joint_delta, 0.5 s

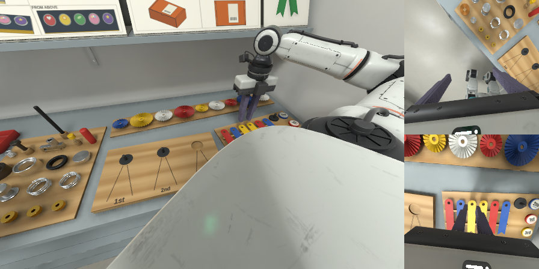R joints 84 112 -73 121 98 -98 47, 249 -504 73, 0 1 -100, -61 -79 -1, 24. L joints 132 44 -99 103 -55 103 -102, 382 198 247, 0 -1 -100, 30 -95 0, 128. Torso joints 284. Base. Head -52 46. Camera 120 -63 415, 43 -55 -72, -78 -62 0

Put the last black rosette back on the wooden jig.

R505591467341469505247500 L499501499503498498501500 T502 B500500500 E500500
